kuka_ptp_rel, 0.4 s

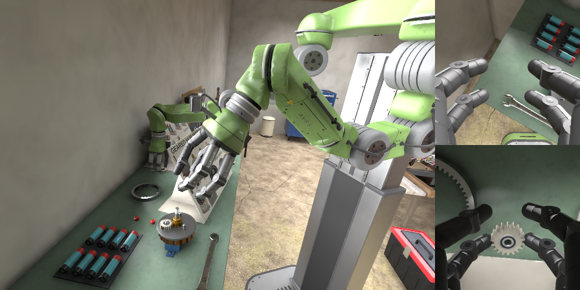R joints 20 45 12 25 150 98 -112, 627 -397 71, 1 0 -100, -47 -88 0, 29, tips 18 -22 146, 18 23 147, -18 25 148, -18 -25 147. L joints 0 -13 84 57 143 114 -128, 621 197 347, 57 0 -82, 0 -100 0, 39, tips 19 28 146, 18 -28 147, -18 -28 147, -18 28 146. Torso joints 814. Base. Camera 705 559 564, -32 -87 -36, -94 32 8

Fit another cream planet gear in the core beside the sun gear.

R: PTP_REL {A1 -2.20, A2 3.12, A3 -1.83, A4 0.16, A5 -1.23, A6 2.03, A7 17.43}
R: GRIP(29.2)
R: SET_middle({middle_x 0.0, middle_y -1.1, middle_z -0.1})
R: SET_ring({ring_x 0.0, ring_y 1.2, ring_z -0.6})
